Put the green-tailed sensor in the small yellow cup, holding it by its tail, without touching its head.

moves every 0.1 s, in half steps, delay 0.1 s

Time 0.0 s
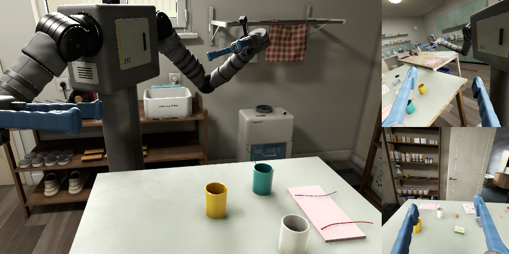C523 R463538345599507510511478403124e362576401 L529537505434507426432536564124e520587590

hold
R504502504502500502500
R510504508504502504493
R523512519510504508500
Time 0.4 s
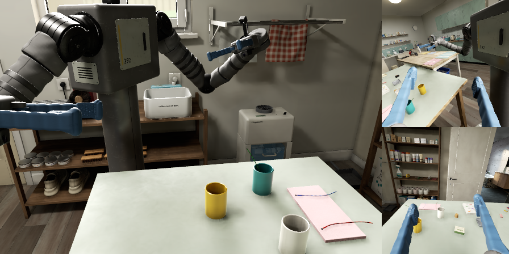C523 R463538345599507510511478403124e362576401 L529537505434507426432536564124e520587590

R537518531516506513493
R553526542523508519500
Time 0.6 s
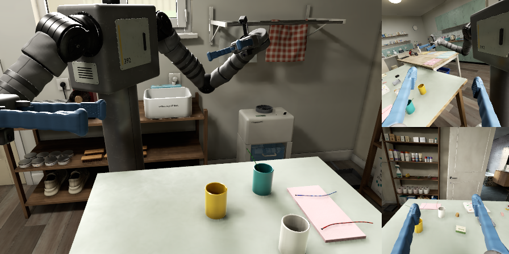C523 R465539347599509509511481402117e362576402 L529537505434507426432536564124e520587590

R566532554529510523493
R574538560533514525500
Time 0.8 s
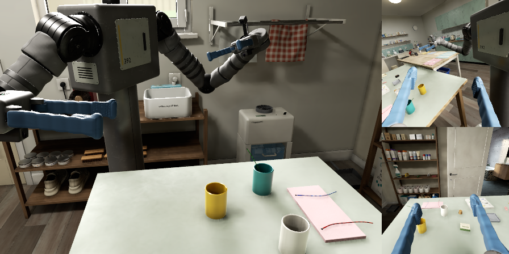C523 R469541350599514508510488401110e361575402 L529537505434507426432536564124e520587590

R576540564533516525493
R574540566533518525500
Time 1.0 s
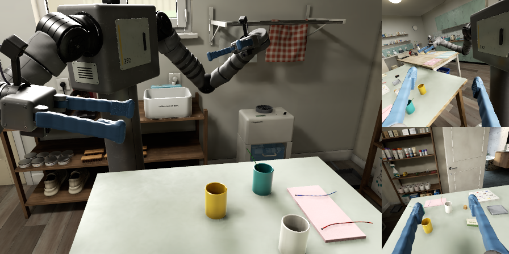C523 R476545355598521506506498400103e360574401 L529537505434507426432536564124e520587590

R572540566533518525493
R570540566533520525500e517470459
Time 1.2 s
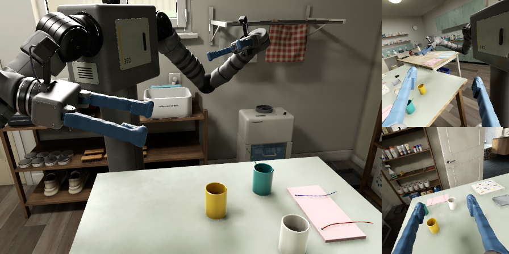C523 R483548361596528503501509400096e360572399 L529537505434507426432536564124e520587590

R570540566533522525493e526466449
R568540568533522525500e536462443
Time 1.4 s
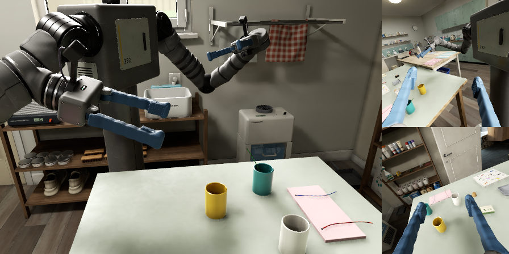C523 R489552367593536501494518402089e361569396 L529537505434507426432536564124e520587590

R568540570531524525493e548454434
R566540570531524525500
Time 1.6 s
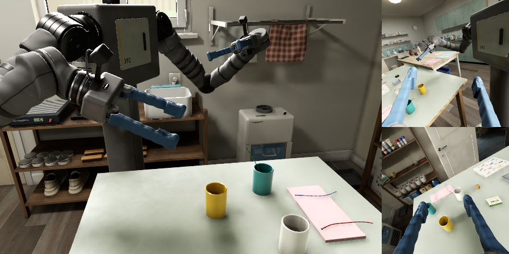C523 R495556373590543498485527405082e364566391 L529537505434507426432536564124e520587590

R566540570529526523493
R560540566529526523500
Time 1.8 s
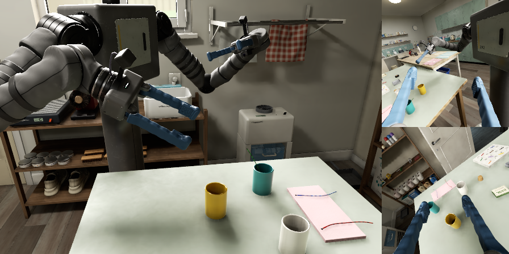C523 R501559380586550496476534409075e369562385 L529537505434507426432536564124e520587590

R556540562527526521500e600474445
R554538560525528521493e621512464
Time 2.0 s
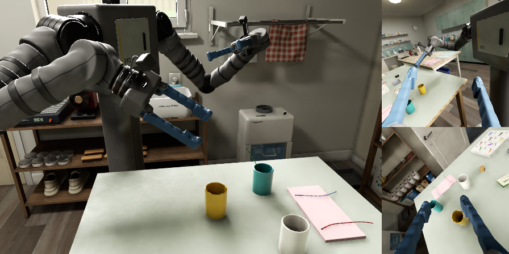C523 R507563386582557494466539415068e377557378 L529537505434507426432536564124e520587590

R556540564525528521500e641536481
R556540568525528521493
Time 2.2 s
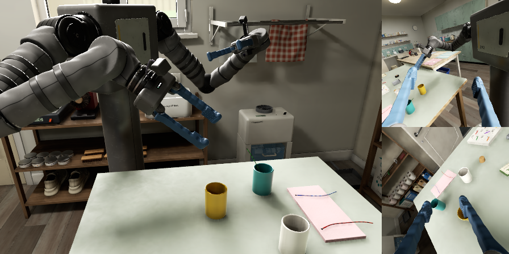C523 R510566390579561492459542419063e387557375 L528537505433507426432536564124e520587590

R554538568523526521500e640502486
R552536566521526521494e625452472
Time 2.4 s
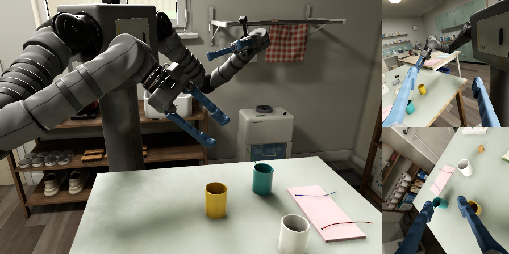C523 R516570397572568490447546429054e400561374 L529537505433507426432536564124e520587590

R550536564519528521500e621416466
R548538564519530521493e623414476
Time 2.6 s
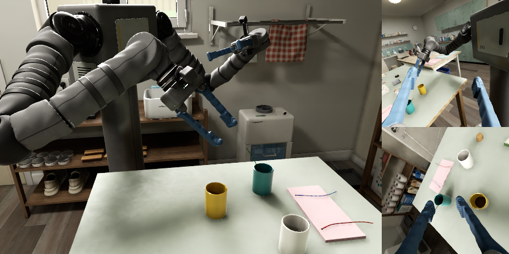C523 R520573402568572489440547435049e412558372 L529537505433507426432536564124e520587590

R548542568519532521500e630428496
R548542568519532523496e633448514
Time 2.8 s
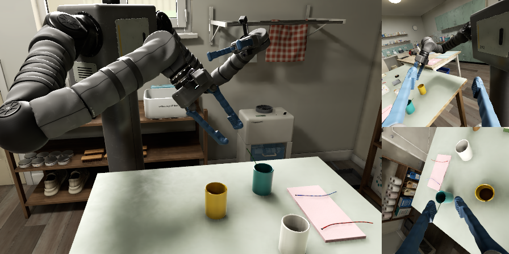C523 R526577409561578487429546446041e423551369 L529537505433507426432536564124e520587590

R546540567519532521500e623468526
R540536561517528519500e607478533
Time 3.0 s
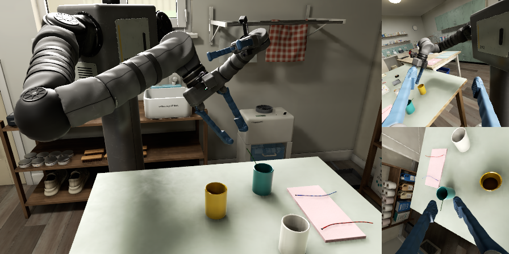C523 R530581415554583485421543456037e435545370 L529537505433507426432536564124e520587590

R530528549513522516500e581482527
R521518533508516510500e555484520
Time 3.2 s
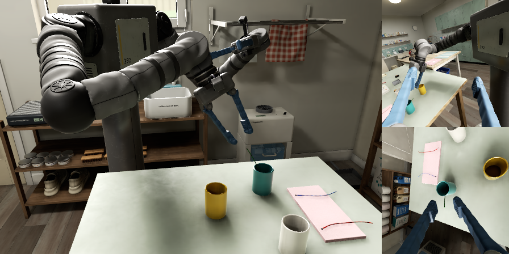C523 R534584421547587485415540466037e445543373 L529537505434507426432536564124e520587590

R511510518
R504504508502504502497
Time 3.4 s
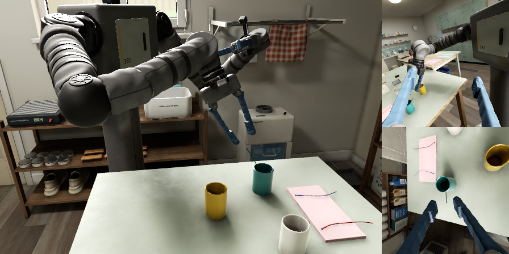C523 R536586424543589485412538472037e451542375 L529537505434507426432536564124e520587590

hold
hold
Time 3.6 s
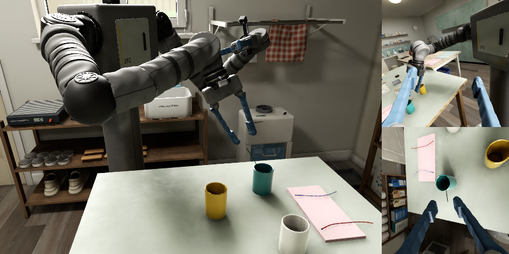C523 R537587425542589485411537474037e452541376 L529537505434507426432536564124e520587590

hold
R500500500500500500497
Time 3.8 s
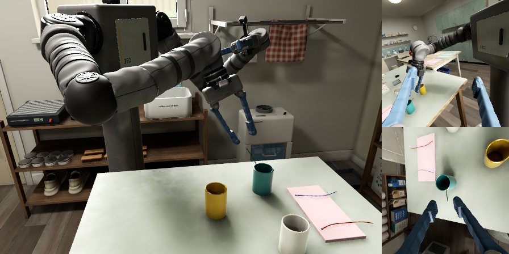C523 R537587425542590485411537474037e452541376 L529537505434507426432536564124e520587590

hold
hold
R502508498502500498500
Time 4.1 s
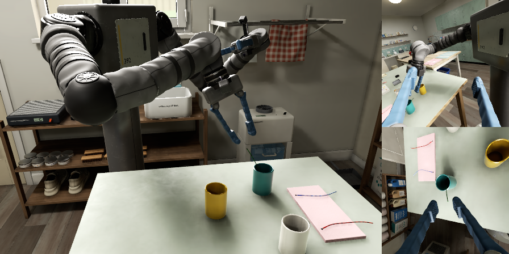C523 R537587425542590485411537474034e452541376 L529537505434507426432536564124e520587590

R504516496504502498492e490502494
R508534492508504496500e482506493
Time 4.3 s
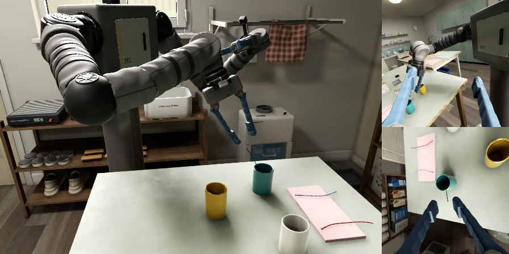C523 R537587425542589485411538474029e452542376 L529537505434507426432536564124e520587590

R512546490510506494496e480510493
R516552491510506494500e482510495
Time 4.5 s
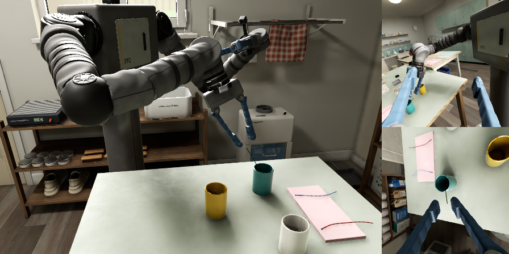C523 R537589425543589486411539476026e451542375 L529537505434507426432536564124e520587590

R516548493e492506498
R516536495e498504500
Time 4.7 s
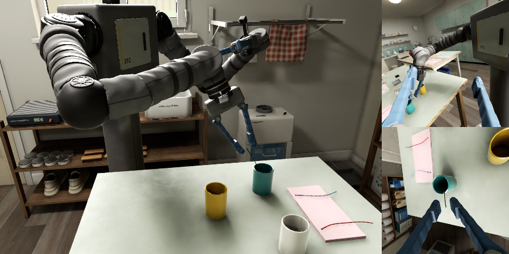C523 R539595424544589488411541480022e449543375 L529537505434507425432536564124e520587590

R512526496e500506502
hold
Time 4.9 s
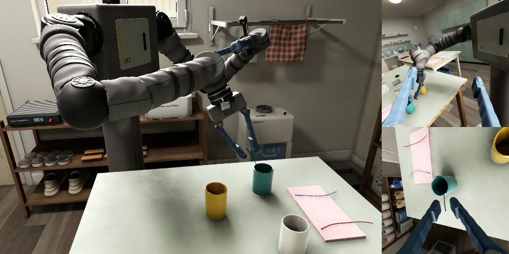C523 R540598423545589489411542480022e449543375 L529537505434507426432536564124e520587590

R504506500500500498497
hold
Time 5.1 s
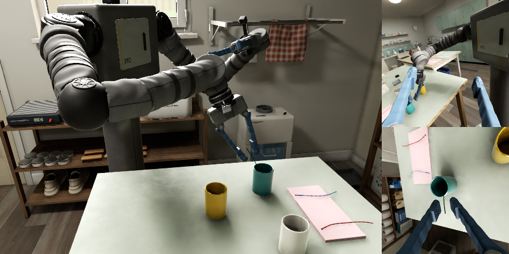C523 R541600423545589489411542480022e449544375 L529537505434507426432536564124e520587590

R500500500500500500478
hold
hold
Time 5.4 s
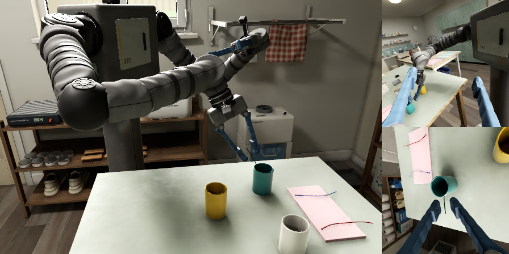C523 R541600423545589489412542480022e449544375 L529537505434507426432536564124e520587590

hold
hold
hold
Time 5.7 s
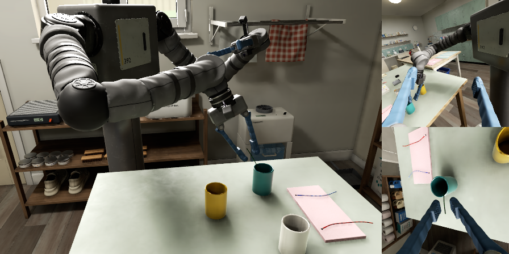C523 R541600423545589489411542480022e449544375 L529537505434507426432536564124e520587590

hold
hold
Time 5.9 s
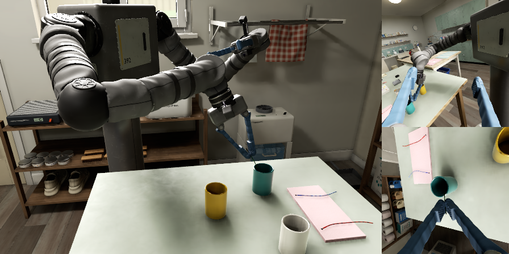C523 R541600423545589489411542480000e449544375 L529537505434507426432536564124e520587590

hold
hold
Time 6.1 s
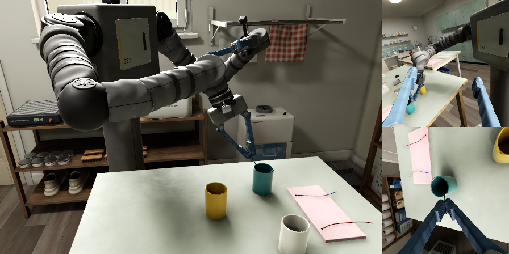C523 R541600423545589489411542480000e449544375 L529537505434507426432536564124e520587590

R500492500
R500480500
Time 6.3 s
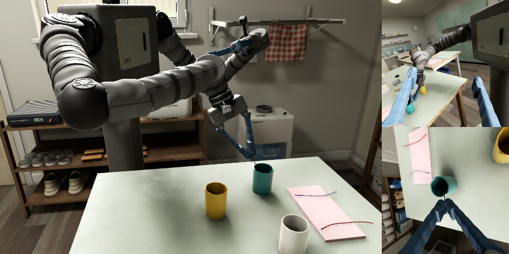C523 R541600423545589489411542480000e449544375 L529537505434507426432536564124e520587590

R500458500502500502500
R502440498506500506500
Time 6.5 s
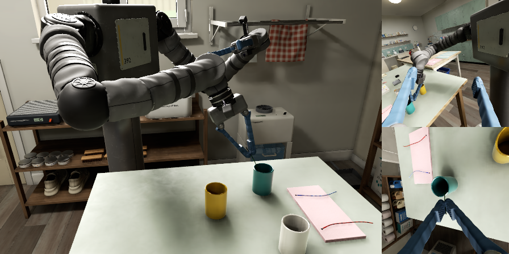C523 R541599423545589489411542480000e449543375 L529537505434507426432536564124e520587590

R502424496512500512500
R502414494517500515500
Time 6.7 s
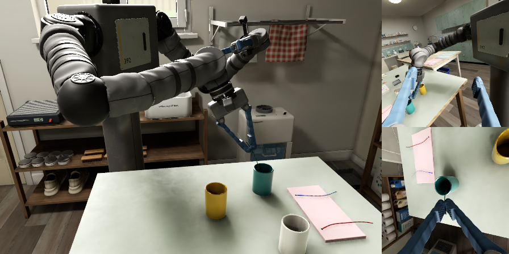C523 R541595423544589489411542480000e450541375 L529537505434507426432536564124e520587590

R500412494519500517500
R500420494517500515500
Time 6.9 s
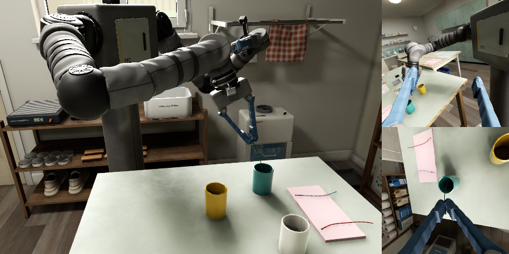C523 R541586422540591494409538483000e451536374 L529537505434507426432536564124e520587590

R502440496512500512500
R502462498508500508500
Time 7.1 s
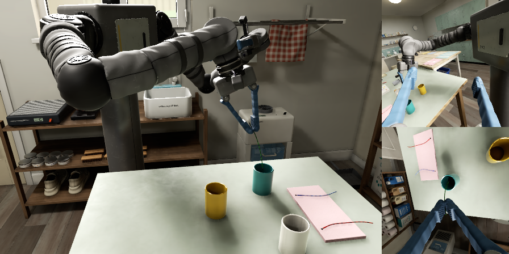C523 R541580422536593498408536484000e452532374 L529537505434507426432536564124e520587590

R500480500
R500492500502500502500
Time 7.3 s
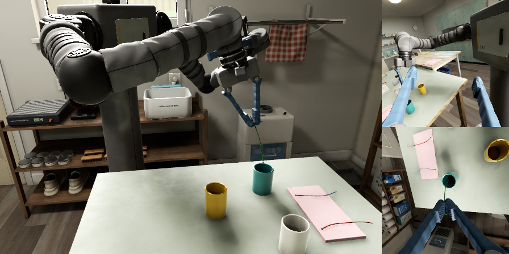C523 R541574421533594502407533486000e453530374 L529537505434507426432536564124e520587590

hold
hold
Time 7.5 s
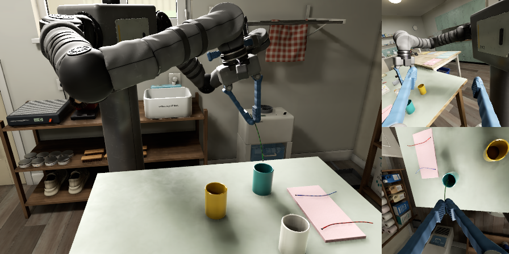C523 R541573421532595503406532486000e453529374 L529537505434507426432536564124e520587590

hold
hold
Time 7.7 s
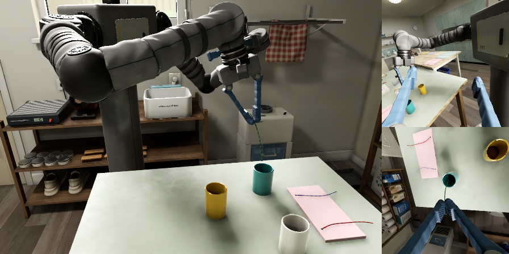C523 R541573421532595503406532486000e453529374 L529537505434507426432536564124e520587590

R494500494500502500500
R486500488500506500500
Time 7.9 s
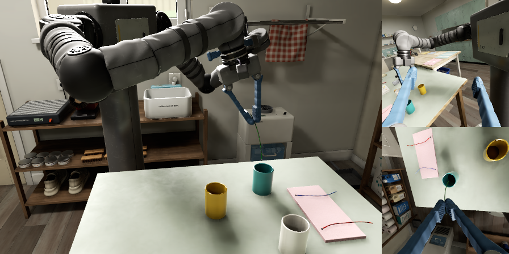C523 R541573421532595503406532486000e453529374 L529537505434507426432536564124e520587590

R469500479500512500500
R455500469500518500500
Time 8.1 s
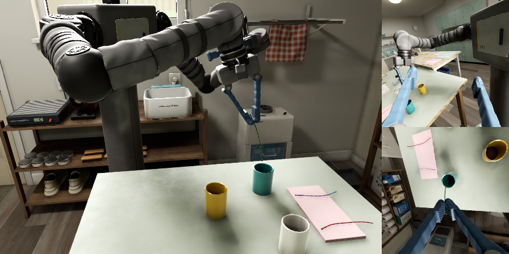C523 R540573421532595502406532487000e452529374 L529537505434507426432536564124e520587590

R439500458500526500500
R426500448500532500500
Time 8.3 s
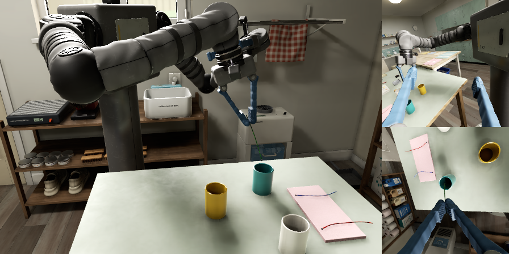C523 R537573418532595501406532492000e449529372 L529537505434507425432536564124e520587590

R418498443500534500500
R416500441500534502500
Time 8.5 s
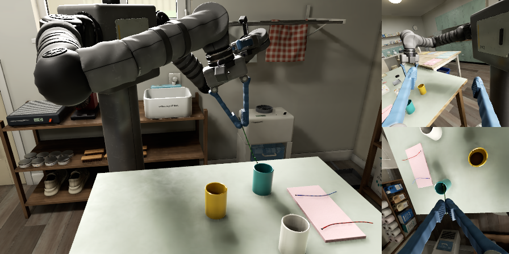C523 R531573414532595498405532501000e443529369 L529537505434507425432536564124e520587590

R418506443500534502500
R426516446500532502500
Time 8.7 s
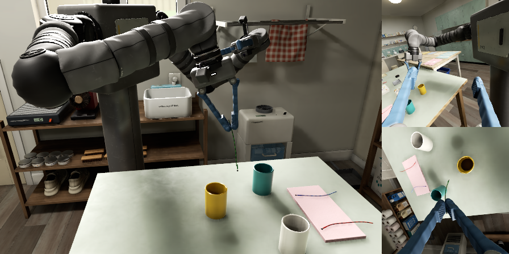C523 R523573408532595494406533511000e435529367 L529537505434507425432536564124e520587590

R447534460500522502500
R471552473500512502500
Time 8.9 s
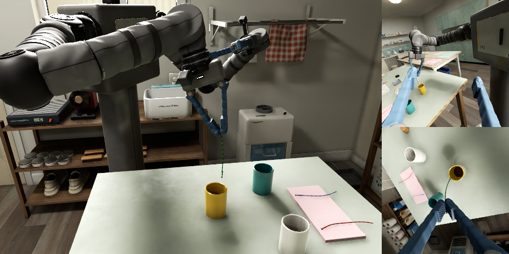C523 R516574403531595491408532520000e428529365 L529537505434507425432536564124e520587590

R489564484
R496566490
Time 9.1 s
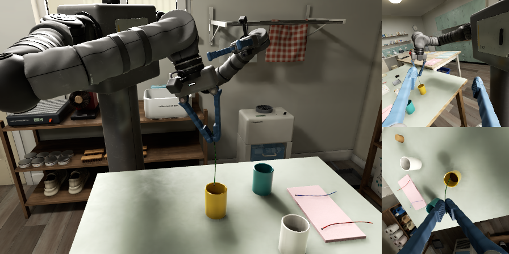C523 R513578401530595490408532525000e423531364 L529537505434507425432536564124e520587590

R498564492500500500500
R500560494
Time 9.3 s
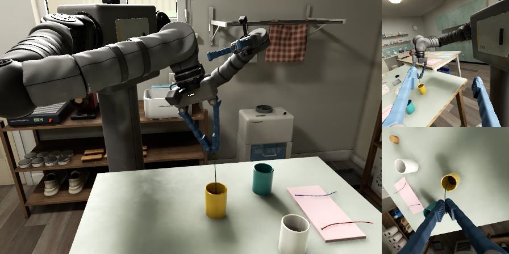C523 R513582400530595490409531525000e422533365 L529537505434507425432536564124e520587590

R500552494
R500544496
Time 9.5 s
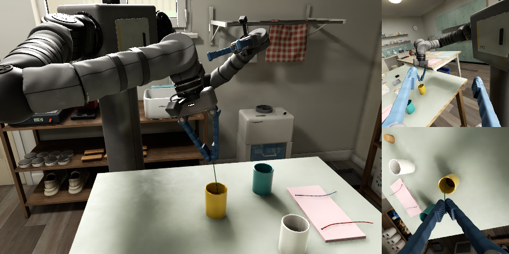C523 R512589399530595490408531525000e421536365 L529537505434507425432536564124e520587590

R500534496
R500526496
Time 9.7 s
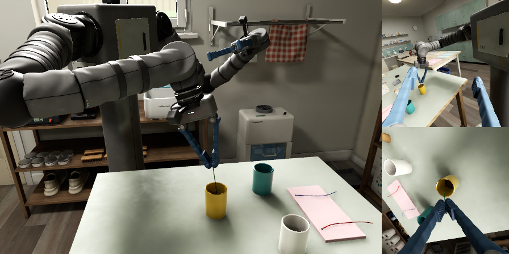C523 R512594398530595490408531525000e420538365 L529537505434507426432536564124e520587590

R500516498
hold
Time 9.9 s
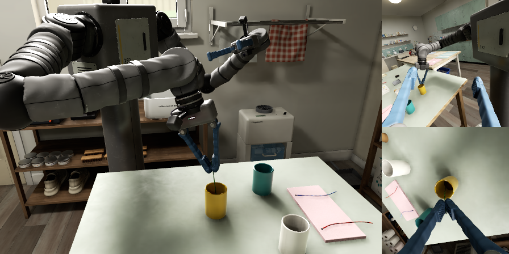C523 R512596398530595490408531525000e420539365 L529537505434507426432536564124e520587590

hold
hold
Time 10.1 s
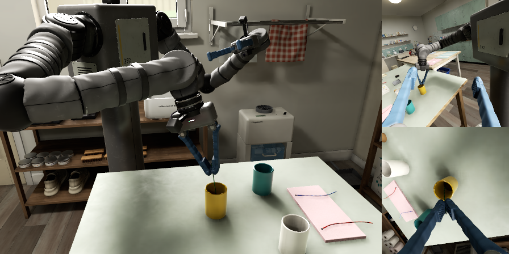C523 R512597398530595490408531525000e420539366 L529537505434507426432536564124e520587590

R500498500500500500540
R500498500500500500540
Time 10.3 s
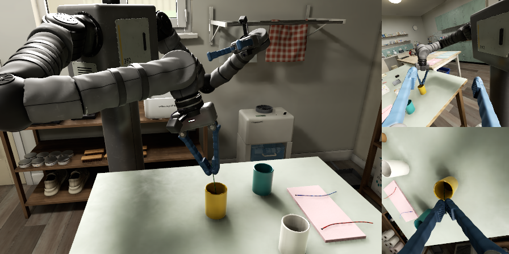C523 R512597398530595490408532525000e420539366 L529537505434507426432536564124e520587590

R500500500500500500540
R500500500500500500540
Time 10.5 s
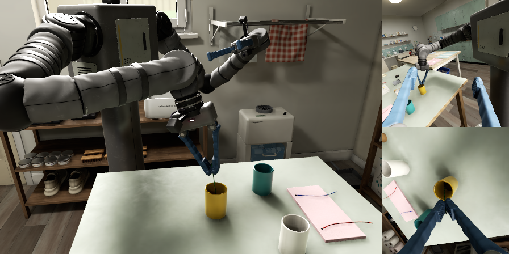C523 R512597398530595490408531525000e420539366 L529537505434507426432536564124e520587590

R500500500500500500538
hold
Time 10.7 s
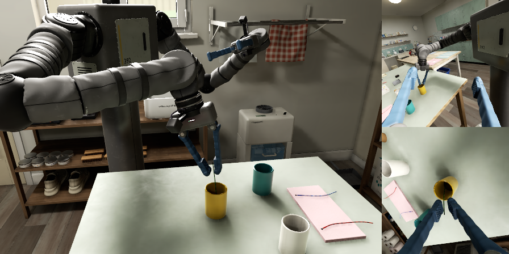C523 R512597398530595490408532525023e420539366 L529537505434507426432536564124e520587590

R500498500500500500503
R498494500
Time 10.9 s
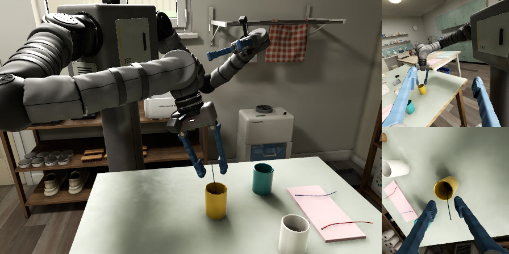C523 R512597398530595490408531525041e420539366 L529537505434507426432536564124e520587590

R496484502500500500510
R490468504
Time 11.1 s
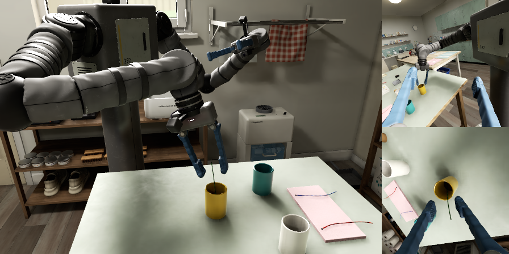C523 R512597398530595490408531525044e420539366 L529537505434507426432536564124e520587590

R484450505500500500513
R480428505e490460492
